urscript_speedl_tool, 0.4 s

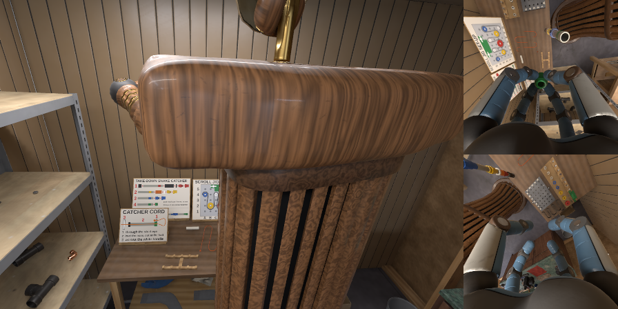R 345 341 1072, 0 100 0, 98 0 17, 49, tips 0 -34 179, 35 0 179, 0 34 179, -35 0 179. L -16 346 994, 0 100 1, 68 1 -74, 22, tips 0 21 178, 20 1 179, -1 -21 178, -22 0 179. Base. Camera 1127, 2 39 92, 100 -5 0

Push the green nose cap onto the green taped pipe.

speedl(in_tool([-0.001, 0.002, 0.000, 0.00, 0.00, 0.00]), a=5) # right
rq_move(191) # right
set_thumb([0.000, 0.000, 0.000]) # right
set_index([0.000, 0.000, 0.000]) # right
set_middle([0.000, 0.000, 0.000]) # right
set_ring([0.000, 0.000, 0.000]) # right
speedl(in_tool([0.021, 0.171, 0.013, 0.00, 0.01, -0.05]), a=5) # left
rq_move(245) # left
set_thumb([0.000, 0.000, 0.000]) # left
set_index([0.000, 0.000, 0.000]) # left
set_middle([0.000, 0.000, 0.000]) # left
set_ring([0.000, 0.000, 0.000]) # left
set_base([0.000, 0.000, 0.000])
